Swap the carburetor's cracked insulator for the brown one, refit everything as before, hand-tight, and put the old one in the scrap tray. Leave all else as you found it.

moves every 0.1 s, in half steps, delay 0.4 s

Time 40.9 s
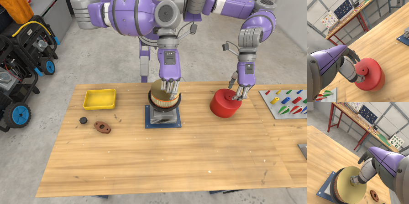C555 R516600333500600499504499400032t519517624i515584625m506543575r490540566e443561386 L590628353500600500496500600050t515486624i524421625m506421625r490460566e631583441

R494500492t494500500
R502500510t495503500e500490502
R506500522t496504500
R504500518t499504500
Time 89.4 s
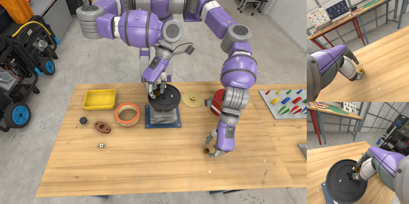C555 R505614340513598483420500439012t515528624i515566625m506544574r490541566e447568384 L557647297479598499496500600020t515478624i515428626m506457574r490460566e587589393

hold
Rt500504500i499500500
Rt500503499i500495499
Rt500508497i501490497m500500498r500500498
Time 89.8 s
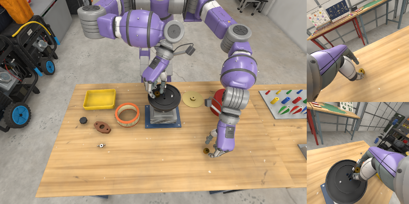C555 R505614340513598483419500441012t515528624i515566625m506544574r490541566e448568384 L557647297479598499496500600020t515478624i515428626m506457574r490460566e587589393

Rt501513496i503484495m500500497r500500497
Rt501513496m500500497
R500500500500494500500t500514496m500500497r500500497e494488502
R498500500500460500500t501514496m500500497r500500497e462470512
R496500498500424500500t500509497i500490497m500500497
R496500498500406500500t500505499i500494499m500500497r500500497
R496500496500398500500t500507498i501493498m500500497
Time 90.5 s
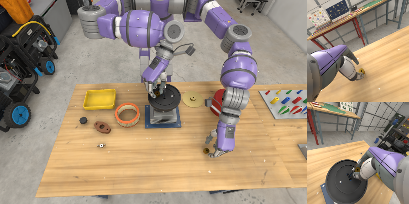C555 R505614340513598483420500441007t516532624i516563625m506544571r490541563e448568384 L557647297479598499496500600020t515478624i515428626m506457574r490460566e587589393

R498500496500398500500t500509498i501491498m500500497r500501497
R498500496500398500500t500510497i501490497m500500497
R498500496500400498500t500512497i501488497m500500497r500501498
R498500494500404498500t501514496i503486496m500501498r500501498e464518518
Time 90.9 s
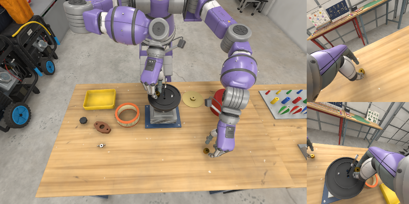C555 R505614340519598491459500409008t516531624i515563626m506544567r490541560e436565387 L557647297479598499496500600020t515478624i515428626m506457574r490460566e587589393

R500500494500408498500i502486495
R500500494500408500500r500501499
R500500494500406500500
R502500494500404498500
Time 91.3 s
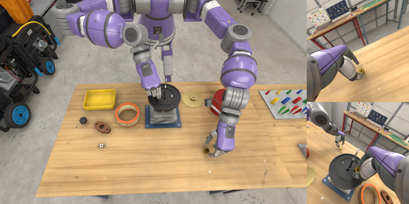C555 R505614340520598506529500404007t516531624i515563626m506544564r490542557e421570393 L557647297479598499496500600020t515478624i515428626m506457574r490460566e587589393

R502500496500428496500
R502500498500466498500
hold
Rt498514495i502488496
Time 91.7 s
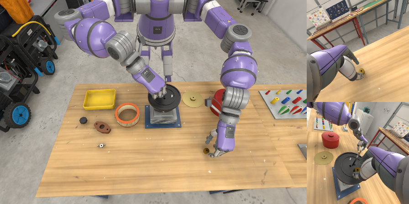C555 R505614339511598517582501443007t517531624i515562625m506545563r490543556e422575392 L557647297479598499496500600020t515478624i515428626m506457574r490460566e587589393

hold
R500498498
R498496498
R498494498
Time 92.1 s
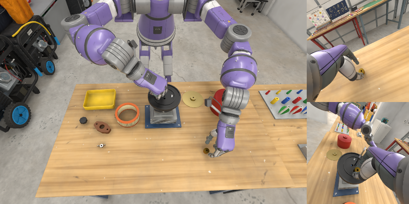C555 R505614339508598519593500463007t517531624i515562625m506545563r490543556e428578389 L557647297479598499496500600020t515478624i515428626m506457574r490460566e587589393

R500492498
R500492498t501513496
R500494500t501509498i501493498m500500499
R500496500t501506499i500495499m500499500
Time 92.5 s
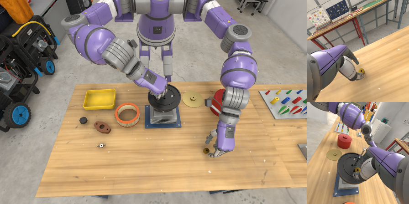C555 R505614339508598519593500463007t516531624i516562625m506545563r490543556e428578389 L557647297479598499496500600020t515478624i515428626m506457574r490460566e587589393

Rm500499501r500500501
hold
Rm500500502r500499502
Lt500499500i500502500
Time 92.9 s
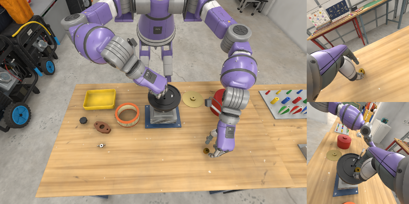C555 R505613339508598519593500463008t514531624i516562625m506545563r490543556e428578389 L557647297479598499496500600020t515478624i515428626m506457574r490460566e587589393

R500492500 L500480502t500495500i500506500
R500482500 L498454502i500506500
R486474494500506500500 L490422508t500495500i500505500
R466474486500516500500 L480404520500500498500t500498500i500504499e524442506
R440494474500526500500e460490520 L466396534500500496500t501494499i501508498m500500499r500499499
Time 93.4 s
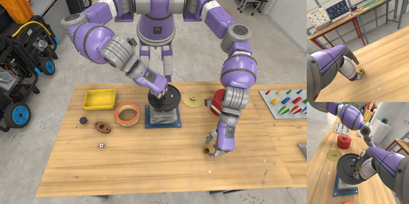C555 R505612339508598519593500463007t514531624i515563626m506544565r490542558e428578389 L557647297479598499496500600019t515477624i515429626m506457574r490460566e587589393

R422524468500534500500e448504528 L452402546502500494500t500499500i500501500m500499500r500500501
R412546464500538500500e446516530 L444412552502500492500t500496499i500504499r500499500
R410550460500540500500e448520534 L442412554502500492500t499501501i499497501m500500501r500500501
R410550462500540500500e454518532 L440418556502500492500
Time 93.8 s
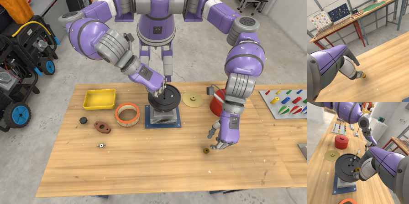C555 R501608337509598519590500456007t514531624i515563626m506544565r490542558e426576390 L554630299480598498496501600011t515472624i516436625m506457574r490460566e591581394

R410548460500542500500t502505499e460518530 L438412558502500492500
R410550460500542500500e466514526 L436414558502502492500t500501500
R408552460500540500500 L438414558502502492500
R410548462498540500500 L440416556502500492500
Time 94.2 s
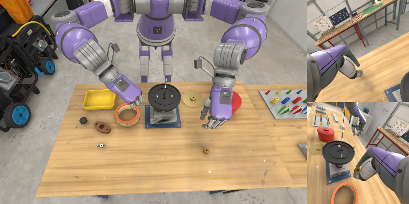C555 R483616329514598516575500434007t514531624i515563626m506544565r490542558e416578396 L544612310486599499495500600007t515469624i515438625m506456574r490459566e594569396

R410548462498540500500t500506498i501493498 L438414558502500492500
R412548462500540502500t500508498i501492498 L438422558502500492500e462444504
R412548462500540502500t501509497i502490497m500500499r500501499 L436430560502500492500e458444506
R412550462500540500500t501511497i502489497m500501499 L440474556502500492500e464464502
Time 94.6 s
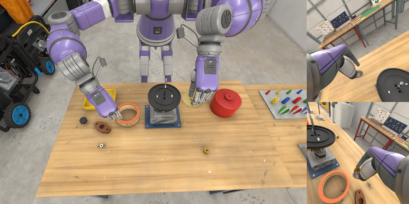C555 R464627321518598511553500415008t515531624i515563626m506544565r490542558e409581401 L531594322491600499496500600009t515471625i515436626m506457574r490460566e591558397

R410554462500540500500t501512496i502488496r500501498 L446534550500500494500e476492494
R426560466500534502500t502513496i502486495m500501499 L466584530500500496500
R448570474498526502500m500500499 L486600512
R472566486498514500500i502487496 L498590502
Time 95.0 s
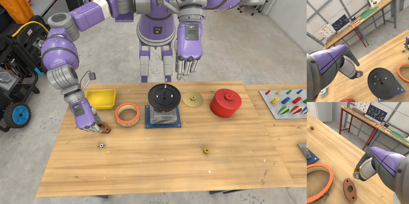C555 R449635314520598507530500405007t515531624i515563625m506544565r490542558e406584404 L520580332496600500495500600010t515471625i515436626m506457574r490460566e584547398

R488552496500506500500t501513496 L500568500
R500526500i501488496 L500538502
R502510500t500508498i500492498
Rt500505499i500495499 L500502500
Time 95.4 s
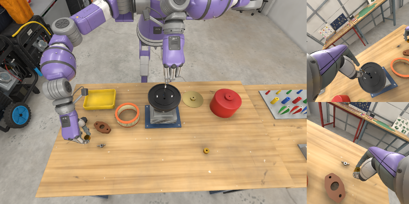C555 R432650307521598501505500400007t516532624i516562625m506545563r490543556e407589403 L513595340500600500495500600010t515471625i515436626m506457574r490460566e581549396

Rm500500501r500500501
Rt501505499m500500502r500499501 Lt500498500i500502500
Rt500503499i500498499m500500501 Lt500494500i500506500
Rt500501500i500501500m500500499r500500499
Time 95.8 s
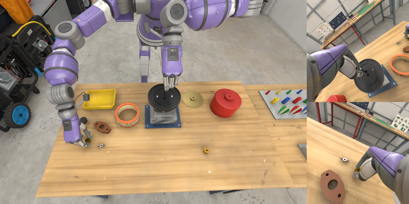C555 R432655307521598501504500400007t515532624i515562625m506545563r490543556e409593403 L513602340499600500495500600010t515471625i515436626m506457574r490460566e582554394

Rt500499500 Lt500494500i501506500
Rt500498500i500502500 Lt500495500i501506500
Rt500498500i500502500 Lt500495500i501506500
Rt500496500i500504500 Lt500495500i501506500
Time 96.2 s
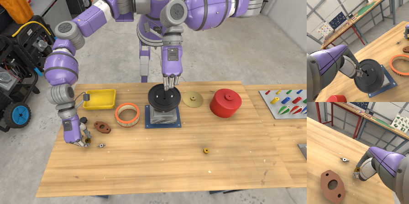C555 R432655307521598501504500400008t515531624i515563625m506545564r490542557e409592402 L513602340499600500495500600005t515468625i515440626m506457574r490460566e582554394

Rt500494500i500506500m500499505r500499505 Lt501496498m500500499
Rm500499506r500497506 Lt501493497i501507497m500500497r500500497
Rt500496500m500501507r500497507
Rm500500506r500499505 Lt501491498i501508498m500500497r500500497
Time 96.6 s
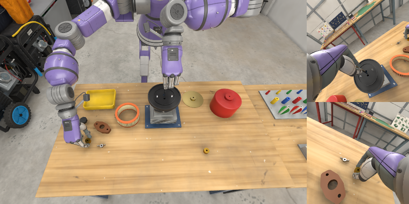C555 R432655307521598501504500400011t515529624i515566625m506545562r490543555e409593402 L512602340499600500496500600000t515463625i516445626m506457574r490460566e582554394

R500486500m500499505r500500504 Lt501492498m500500497r500500497
R500468500m500499504
R498454500r500500502e490472502 Li501509497m500500497r500500497
R500452502
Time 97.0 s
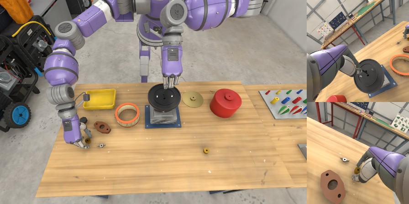C555 R432655307521598501504500400020t515523624i515571625m506544569r490540562e409593402 L513602340499600500495500600000t515462624i516446626m506457572r490460564e582554394

R500464500
Li501508498m500499498r500499499
hold
R500500500
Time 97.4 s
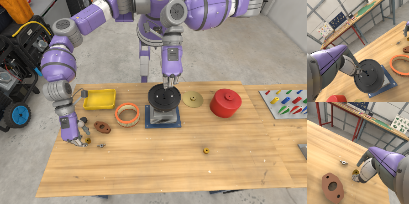C555 R431648307521598501504500400020t515522624i515571625m506543574r490540566e408590403 L513602340499600500496500600000t515462625i516447626m506456568r490460560e582554394

hold
Rt500498501i500503501m500500502
Rt500490502i501513502m499499514r500499508
Rt500478501i501523501m498515536r499505532
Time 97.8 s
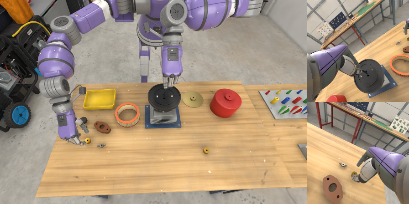C555 R432645307521598501504500400020t515522624i515571625m506543574r490540566e407587403 L513602340499600500495500600000t515463625i516447626m506456566r490459559e582554394

Rt500471499i504525499m497548547r498536553
Rt500475497i504521497m498560534r497564545
Ri504512497m500541514r499560521
Rm501523501r500528502
Rr500512498
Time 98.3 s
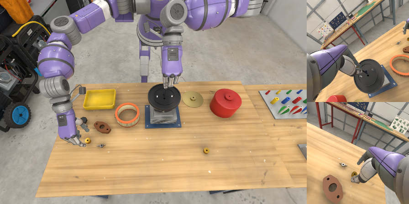C555 R432645307521598501504500400037t515512626i516585627m505544591r490538578e407587403 L513602340499600500495500600000t515463625i516447626m506455566r490459559e582554394

Rt500501500i501500500m500499499r500501499
Rt500506502i500494501m500490500r500496499 L500498500
Rt500512501i500489500m500488500r500489500 L500494500
Rt500515501m500488500r500488500 L500486500
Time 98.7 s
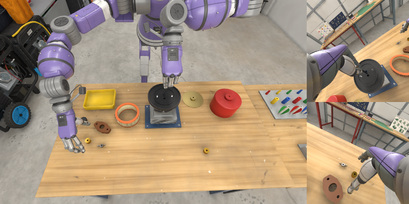C555 R432645307521598501504500400096t515488623i520603625m504599626r487600623e407587403 L513602340499600500495500600000t515463625i516447626m506455566r490459559e582554394

Ri500495498m500488500r500488500 L500480500e500484506
R516492508t500510500i500494499m500490500r500489500 L504472500
R540482518498500502500t500505500i500495500m500495500r500495500 L510464498
R566472528498500506500t500504500i500494500m500497500r500496500 L524460494
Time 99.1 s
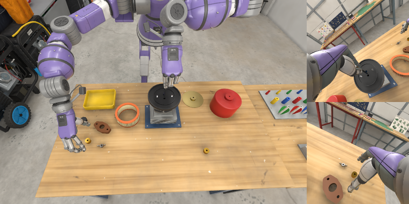C555 R432645307521598501504500400087t515493624i521596627m504596625r488598622e407587403 L513602340499600500496500600000t515463625i516447626m506455566r490459559e582554394

R586464536500500508500t500503500i500495500 L538466490
R596458542500500508500t500501500i500499500 L558474484
R600458544500500508500t500505500i500497500m500498500e506470492 L574482478
R600458544500500506500t500502500i500499500m499500500e512470488 L586498476
